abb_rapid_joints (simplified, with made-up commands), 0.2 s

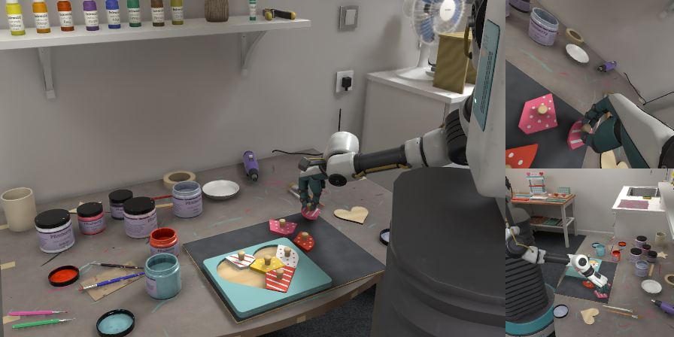R joints -7 42 72 14 -39 52, 355 -606 60, 1 0 -100, 70 -72 1, 11, tips 14 33 124, 24 58 126, 7 60 126, -10 40 63, -21 39 57. Torso joints 349. Base. Camera 179 563 675, 26 -88 -40, -96 -28 -1
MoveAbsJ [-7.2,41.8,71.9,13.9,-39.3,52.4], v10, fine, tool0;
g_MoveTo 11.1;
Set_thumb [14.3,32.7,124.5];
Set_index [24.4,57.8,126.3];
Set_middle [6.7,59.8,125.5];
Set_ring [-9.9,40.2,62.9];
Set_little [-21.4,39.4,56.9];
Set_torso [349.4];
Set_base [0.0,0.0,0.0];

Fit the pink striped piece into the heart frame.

MoveAbsJ [-9.9,44.3,78.1,13.8,-43.7,57.0], v150, fine, tool0;
g_MoveTo 0.0;
Set_thumb [14.9,36.9,123.7];
Set_index [23.6,54.5,125.4];
Set_middle [6.6,58.7,125.3];
Set_ring [-9.9,40.3,62.6];
Set_little [-21.1,39.4,56.9];
Set_base [0.0,0.1,0.0];
